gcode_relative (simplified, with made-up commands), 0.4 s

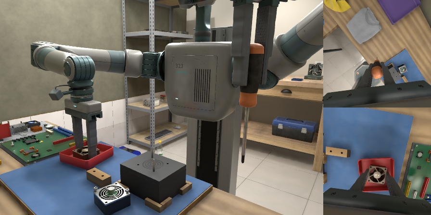R 507 -173 39, 0 0 -100, -10 -99 0, 59. L 545 307 303, 0 0 -100, 84 -55 0, 29. Base. Camera 941 402 340, -81 -54 -23, -56 83 0

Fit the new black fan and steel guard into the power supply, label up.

T1 G91 G1 X-0.3 Y0.3 Z6.5 A0.0 B0.0 C0.0 S73.9
T2 G91 G1 X0.0 Y0.0 Z0.0 A0.0 B0.0 C0.0 S0.0
